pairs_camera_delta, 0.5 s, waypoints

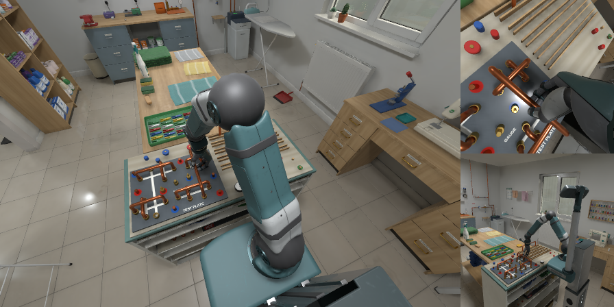R -163 65 815, -55 68 48, 75 15 65, 9, tips 15 36 124, 23 60 125, 6 60 125. Base. Head -21 51. Camera 792, 0 -62 -78

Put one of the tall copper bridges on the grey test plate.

position x=+1 y=-2 z=-1 rotation rx=+0.1 ry=+0.1 rz=+0.2 grip=+8 thumb thumb_x=+0 thumb_y=-5 thumb_z=+0 index index_x=+0 index_y=+4 index_z=+0 middle middle_x=+0 middle_y=+4 middle_z=+0 | base forward=+0 left=+0 turn_left=+0.0
